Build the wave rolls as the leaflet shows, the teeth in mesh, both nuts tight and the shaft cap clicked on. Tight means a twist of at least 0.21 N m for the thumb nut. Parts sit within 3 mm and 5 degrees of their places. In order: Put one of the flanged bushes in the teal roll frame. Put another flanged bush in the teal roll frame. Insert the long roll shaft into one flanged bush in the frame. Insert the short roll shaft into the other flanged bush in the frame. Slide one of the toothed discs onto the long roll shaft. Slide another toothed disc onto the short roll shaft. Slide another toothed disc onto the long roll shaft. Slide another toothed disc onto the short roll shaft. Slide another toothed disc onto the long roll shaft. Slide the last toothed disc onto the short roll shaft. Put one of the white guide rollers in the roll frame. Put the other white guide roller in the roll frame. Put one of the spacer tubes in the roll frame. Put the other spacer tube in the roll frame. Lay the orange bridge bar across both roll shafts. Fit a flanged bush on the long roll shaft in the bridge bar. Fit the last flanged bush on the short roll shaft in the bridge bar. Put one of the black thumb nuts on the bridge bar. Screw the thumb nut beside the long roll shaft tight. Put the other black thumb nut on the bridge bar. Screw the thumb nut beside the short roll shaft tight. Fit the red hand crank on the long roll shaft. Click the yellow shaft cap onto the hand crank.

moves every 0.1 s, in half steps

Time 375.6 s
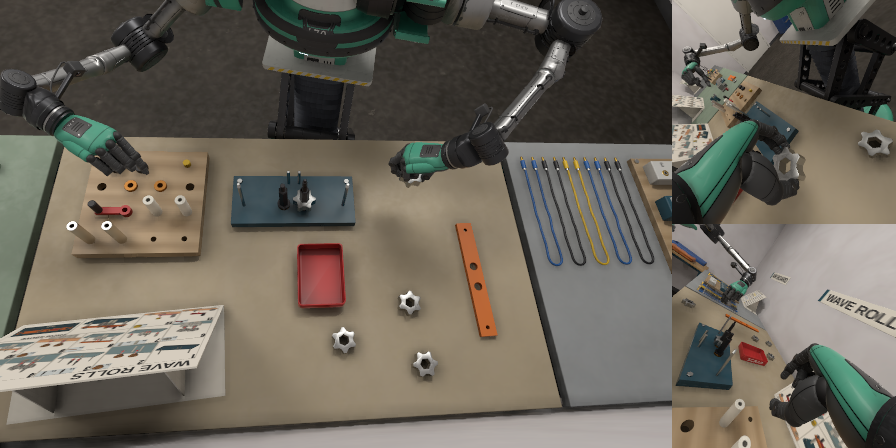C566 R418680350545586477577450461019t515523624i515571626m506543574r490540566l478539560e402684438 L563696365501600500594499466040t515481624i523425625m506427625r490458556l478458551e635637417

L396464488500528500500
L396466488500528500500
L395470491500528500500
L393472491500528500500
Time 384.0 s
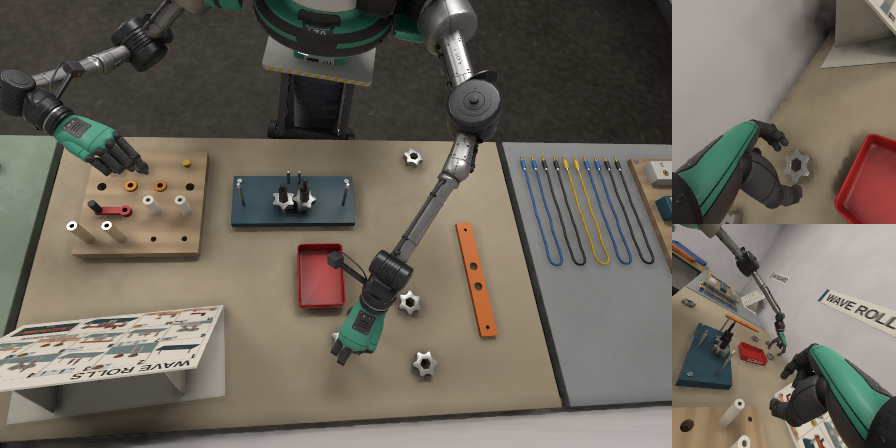C566 R418680350545586477577450461019t515523624i515571626m506543574r490540566l478539560e402684438 L529719274500600500541500591060t515491624i524416625m506416625r490460566l478460559e580642366

L500510498
L500500500500500500500
hold
hold
hold
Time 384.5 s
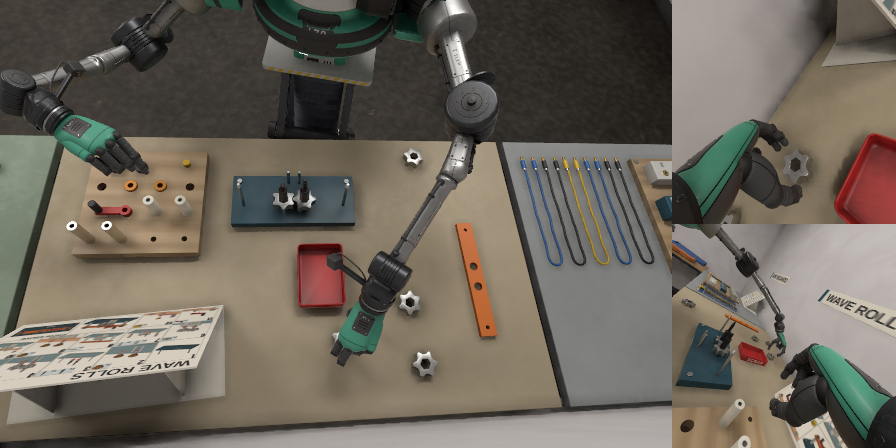C566 R418680350545586477577450461019t515523624i515571626m506543574r490540566l478539560e402684438 L529719274500600500541500591060t515491624i524416625m506416625r490460566l478460559e579643365

L498512499
L495522495500498500500
L493532496
L495534495
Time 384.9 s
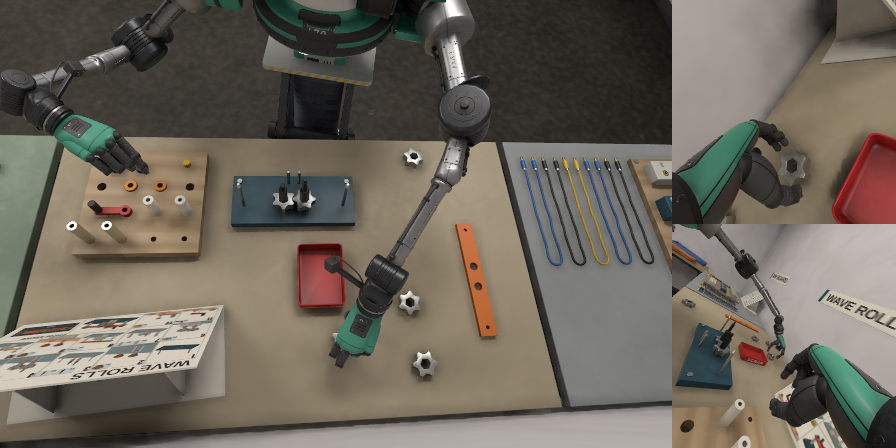C566 R418680350545586477577450461019t515523624i515571626m506543574r490540566l478539560e402684438 L529723273500600500540500592060t515491624i524416625m506416625r490460566l478460559e576646365

L497532497
L500522498
L500510500
hold
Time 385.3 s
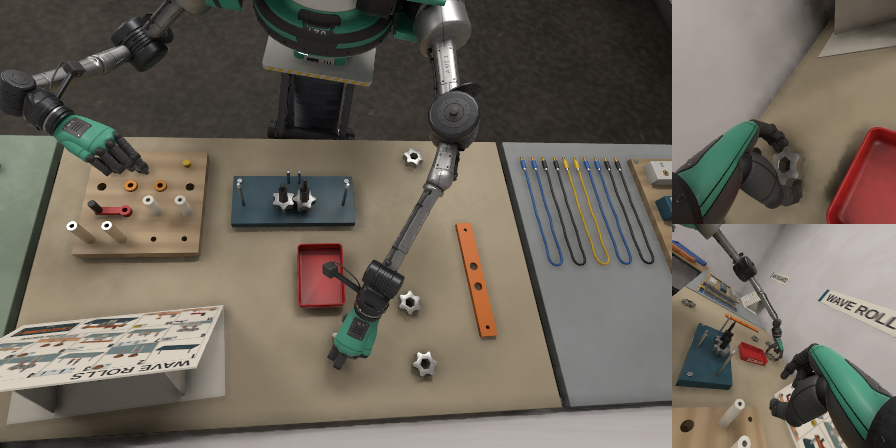C566 R418680350545586477577450461019t515523624i515571626m506543574r490540566l478539560e402684438 L528729273500600500540500592060t515491624i524416625m506416625r490460566l478460559e573650366

hold
L500500500t500497500i500503500m500503500
L500502500t500495500i500505500m500505500
Lt500495500i500505500
Lt500496500i500505500m500505500
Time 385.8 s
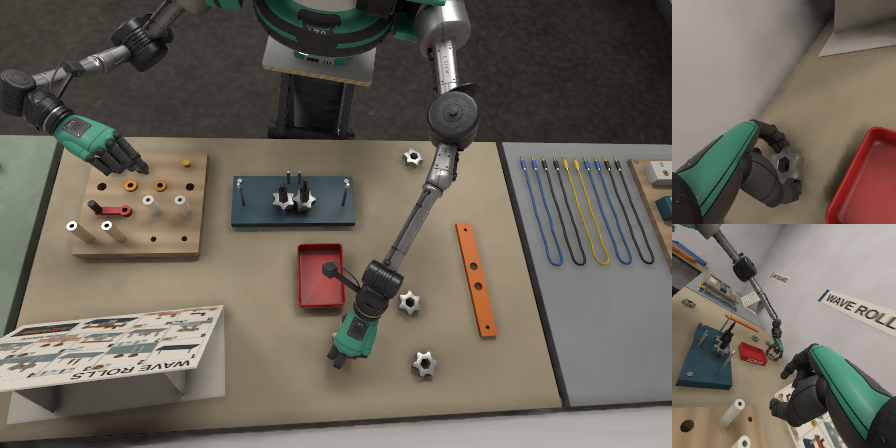C566 R418680350545586477577450461019t515523624i515571626m506543574r490540566l478539560e402684438 L528729273500600500540500592052t515487624i524420625m506420625r490460566l478460559e573650366

Lt500496500i500505500m500505500
Lt500496500i500505500m500505500
Lt500496500i501500500m500505500
Lt500501500i500499500m500505500
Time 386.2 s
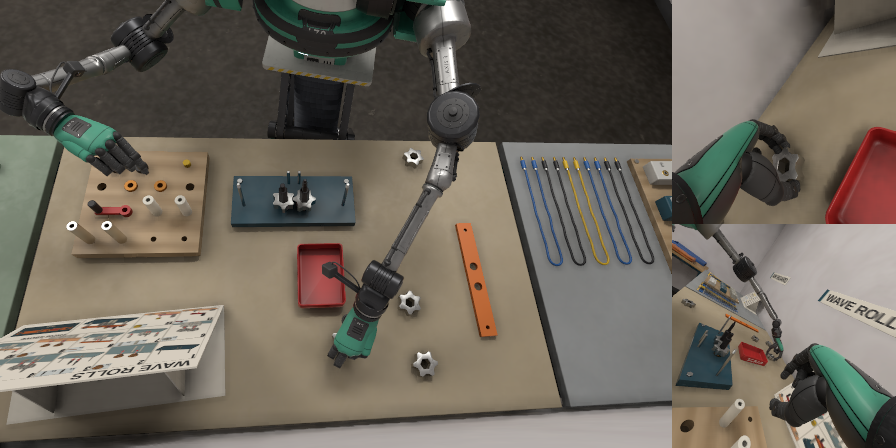C566 R418680350545586477577450461019t515523624i515571626m506543574r490540566l478539560e402684438 L528729273500600500540500592045t515484625i524423625m506425625r490460566l478460559e573650366

Lt500493499i500504499m500502499r500500499
Lt501485497i499509499m500505498r500500497l501500498
Lt502477495i499511498m500508497
Lt502480496r500500497l501499497
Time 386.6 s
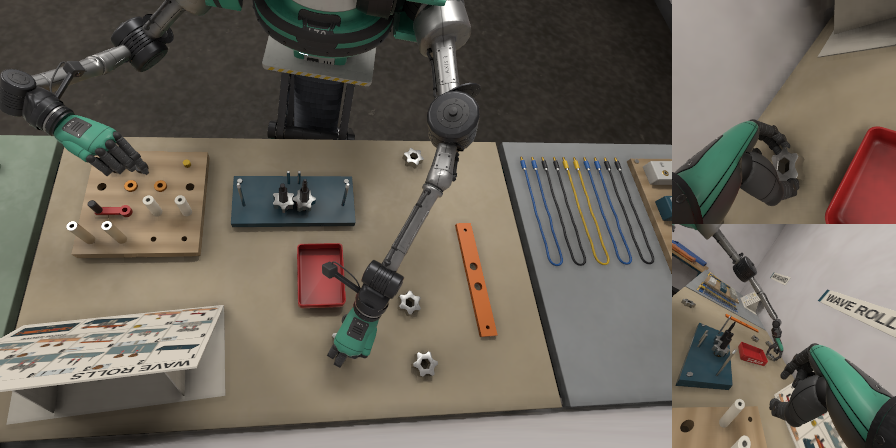C566 R418680350545586477577450461019t515523624i515571626m506543574r490540566l478539560e402684438 L528729273500600500540500592040t515481624i524424625m506427624r490460564l479460558e573650366

Lt502479496i499513498m500509498r500500497
Li499514498l501500498
Lr500500497l500500498
Lt501487497i499511498m499504499l500500498
